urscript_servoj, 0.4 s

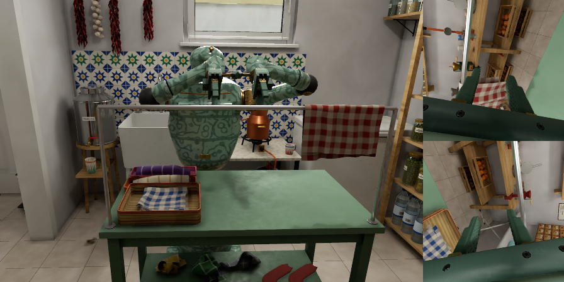R joints 107 3 -64 95 89 -138 33, 565 21 417, 86 -1 -50, 50 0 86, 45. L joints 126 48 -85 118 94 -101 11, 559 198 418, 86 1 -51, -51 1 -86, 44. Torso joints 298. Base. Camera 1602 -40 596, -95 5 -30, 4 100 2
servoj([1.8689, 0.0594, -1.1190, 1.6569, 1.5588, -2.4007, 0.5694]) # right
rq_move(151) # right
servoj([2.1994, 0.8462, -1.4759, 2.0535, 1.6365, -1.7685, 0.1918]) # left
rq_move(154) # left
set_torso([0.298])
set_base([0.000, 0.000, 0.0000])

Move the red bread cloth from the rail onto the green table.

servoj([1.8709, 0.0554, -1.1207, 1.6541, 1.5602, -2.4027, 0.5721]) # right
servoj([2.1989, 0.8513, -1.4747, 2.0560, 1.6365, -1.7665, 0.1891]) # left
set_base([-0.001, 0.067, 0.0014])
